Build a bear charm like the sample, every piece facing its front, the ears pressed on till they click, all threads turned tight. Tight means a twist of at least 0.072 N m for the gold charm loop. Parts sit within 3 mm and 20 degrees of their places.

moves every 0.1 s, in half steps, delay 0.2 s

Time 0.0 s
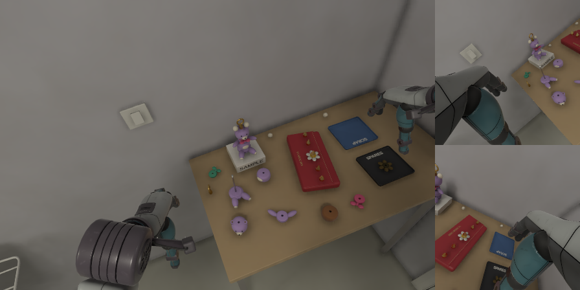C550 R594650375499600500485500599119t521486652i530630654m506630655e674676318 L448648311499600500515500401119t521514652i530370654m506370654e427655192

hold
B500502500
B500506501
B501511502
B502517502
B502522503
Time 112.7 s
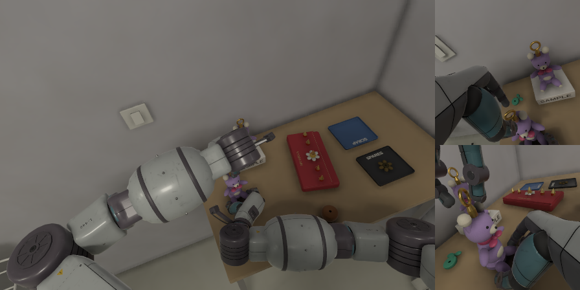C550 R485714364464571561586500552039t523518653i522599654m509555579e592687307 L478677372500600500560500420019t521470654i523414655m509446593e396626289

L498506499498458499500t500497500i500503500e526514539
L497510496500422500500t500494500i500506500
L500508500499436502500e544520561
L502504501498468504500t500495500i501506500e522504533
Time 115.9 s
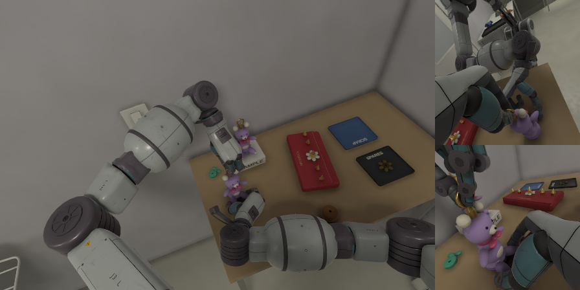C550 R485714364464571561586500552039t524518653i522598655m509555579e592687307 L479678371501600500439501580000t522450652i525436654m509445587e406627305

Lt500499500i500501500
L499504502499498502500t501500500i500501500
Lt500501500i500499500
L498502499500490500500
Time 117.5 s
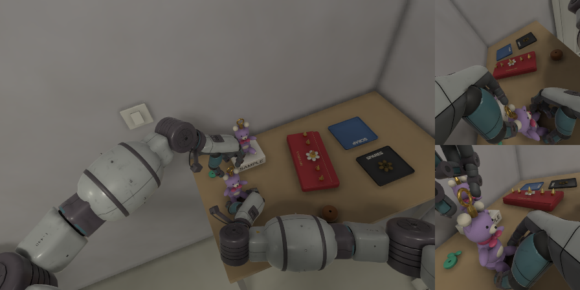C550 R485714364464571561586500552039t524518653i522599654m509555579e592687307 L478678372499600498418498443023t521471653i522410654m509446592e387616272

L498500499503432499500
L500498500502432501500
L500498500502430501500e507504521
L500500500501422503500
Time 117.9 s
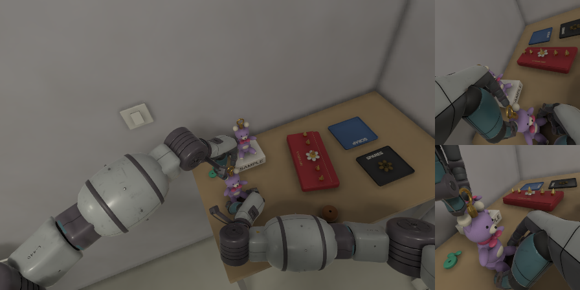C550 R485714364464571561586500552039t524518653i522599654m509555579e592687307 L477678372500600498457498410020t521470653i523414655m509446593e386615268

L500498500501414503500
L502498501501406503500
L500500500501400503500
L503500499500428504500
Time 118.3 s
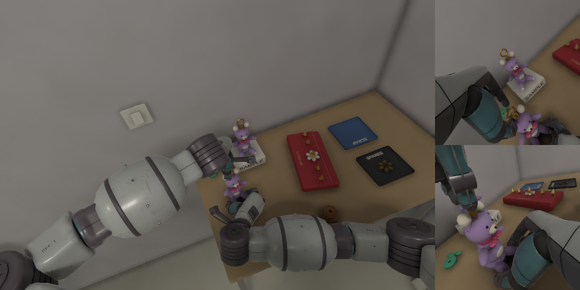C550 R485714364464571561586500552039t524518653i522599654m509555579e592687307 L477678372501600498513498401020t521470653i523414655m509446593e389617275

L503500499500470504500
hold
hold
hold
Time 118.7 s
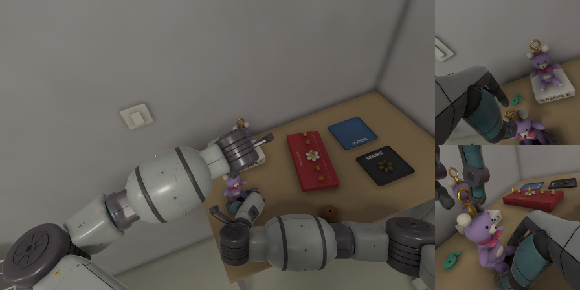C550 R485714364464571561586500552039t524518653i522598654m509555579e592687307 L477678372500600499560499420020t521470653i523414655m509446593e395624289

hold
L502504501500476500500t500499500i500503500e516504526
Rt500523496 L500508500500456500500t500497500i500505500
L502508501499468502500t500496500i500505500
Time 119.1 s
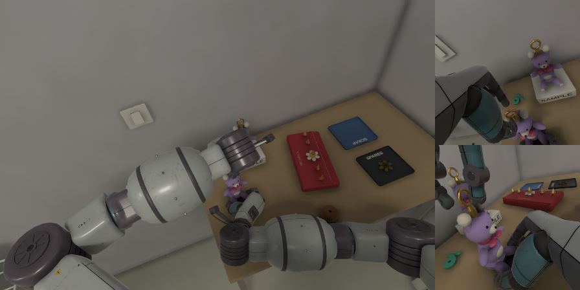C550 R485714364464571561586500552039t524518653i522599654m509555579e592687307 L477677371500600499560500420020t521470653i523414655m509446593e396624289

Li501505500
L500500500500500500500t500497500i501505500
L500500500500510500500t500497500i501505500
L499500502500544500500t500497500i500505500
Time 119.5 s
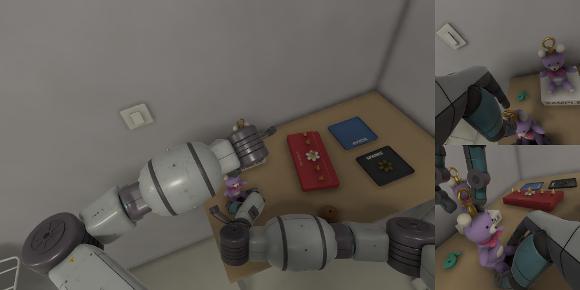C550 R485714364464571561586500552039t524518653i522599654m509555579e592687307 L477679371500600499575500434014t521467653i523419655m509446593e399626295

L501500503498578499500t500497500i500505500
L500498500501594498500t500496500i501505500
L500498500502598496500t500496500i501505500
L499500502502592496500t500496500i501505500
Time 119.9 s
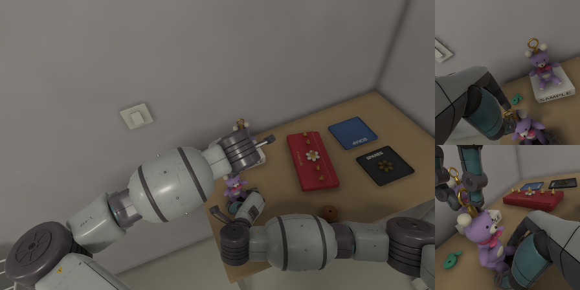C550 R485714364464571561586500552039t524518653i522599654m509555579e592687307 L478679372499600498551499414008t522464653i524425655m509446593e394623287

L499500502500586496500t499496500i500505500
L501498503500580496500t500501500i500503500
L501498503502572496500t500495499i501507498m500500499
L499500502502568496500t501489496i502512495m500501496
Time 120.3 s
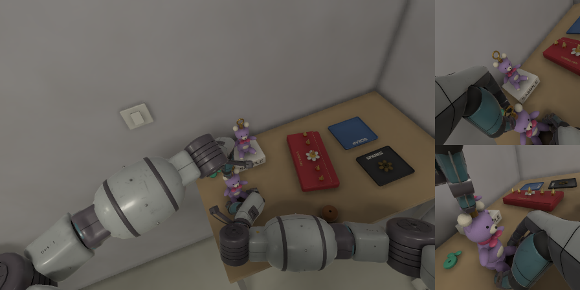C550 R485714364464571561586500552039t524518653i522599654m509555579e592687307 L478679372498600498485498401001t522460653i525430656m509446593e387616272

L499500502500566496500t502484495i503515494
L501500503499566497500i502511495m500500496
L501502503499566497500t500491498i501507498m500500496e508504524
L502502501498570499500i501506498m500500496
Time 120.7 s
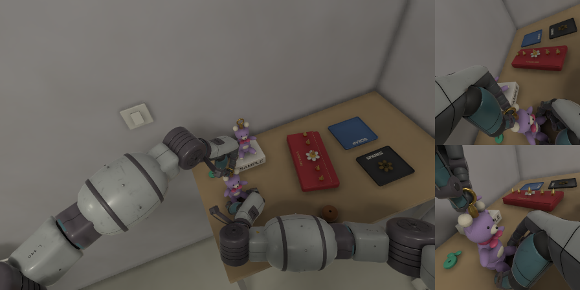C550 R485714364464571561586500552039t523518653i522599654m509555579e592687307 L478678372499600500437499422000t522454651i526438653m509446590e386615269

L502502501498574499500t500493498i501507497m500500496
L502502501496580498500t501492497i502509496m500500496
L500502500498588499500m500500496
L500502500498596499500m500500496e542526583
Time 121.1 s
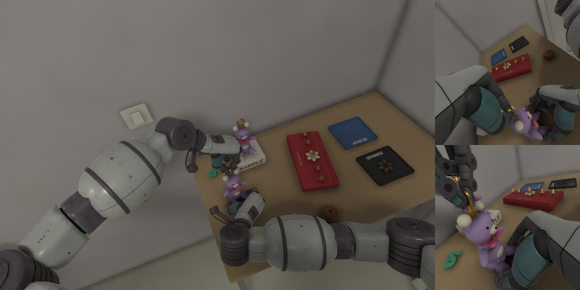C550 R485714364464571561586500552039t523518653i522599654m509555579e592687307 L478678372499600500407499465000t522450651i526439653m509446585e389617276

L501502498497598501500i501509497
L501502498496598503500m500499498
L501502498498600504500m500498498
L500502500498588504500t501492498e552512572
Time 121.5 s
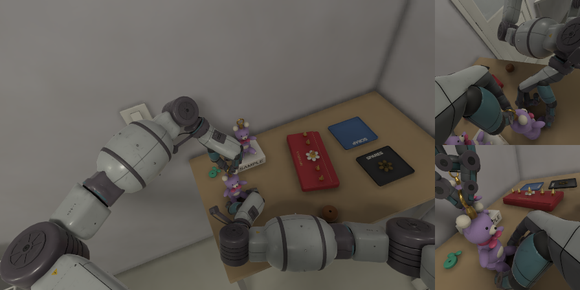C550 R485714364464571561586499552039t523518653i522599655m509555579e592687307 L479678372501600500405501533000t522450651i526440652m509446580e397623291

L499502502496550503500
hold
Li501507498
Lt502491497i501508497
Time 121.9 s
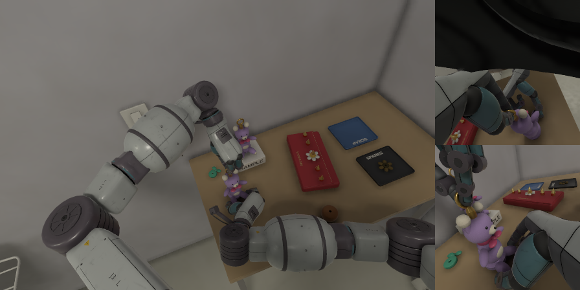C550 R485714364464571561586500552039t523518653i522599655m509555579e592687307 L479678371501600499439501580000t522450651i526440653m509444579e406626305

Lt501494498i501506498
Lt500499500i500502499
L498504499500498500500t500501500i500499500
L498504499500496500500
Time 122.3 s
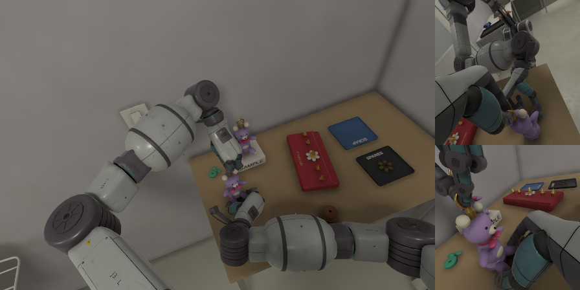C550 R485714364464571561586499552039t523518653i522599655m509555579e592687307 L479678371500600499440501580000t522450651i526440653m509444579e407626306

L497502501500484500500t500501500i500499500
L498502504501446503500
L496500503501412503500t501504500i500496500
L496500500501398498500t500510500i498486500m500501505e442474414
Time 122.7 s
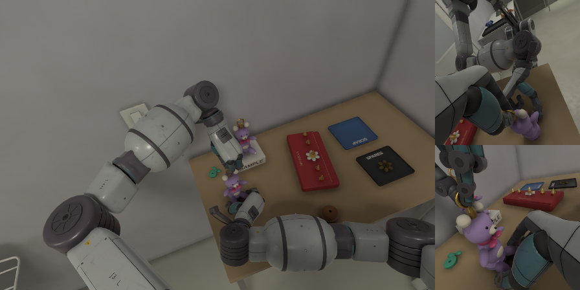C550 R485714364464571561586500552039t523518653i522599655m509555579e592687307 L479678371500600499436501577000t521452652i526438653m509444579e406626305

L497498501501396498500t500514501i497478500m500502509
L499498502501396498500t500518501i496473499m500502509
L499498502504400497500t500512501i496476499m500503506
L497494501504412497500t500506501i498491501m500501504
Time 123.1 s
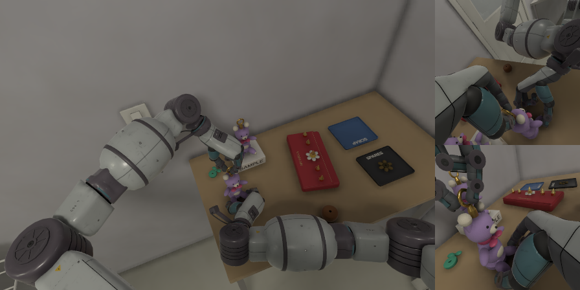C550 R485714364464571561586500552038t524518653i522599655m509555579e592686307 L478678372498600498401498517004t521461652i524427653m509445583e395622289

L498494499504422497500t500500501i500503502m499499504
L500498500503426499500t501497500i501508502m499498504
L500498500503430499500i501507501
L500498500503432499500t500499500
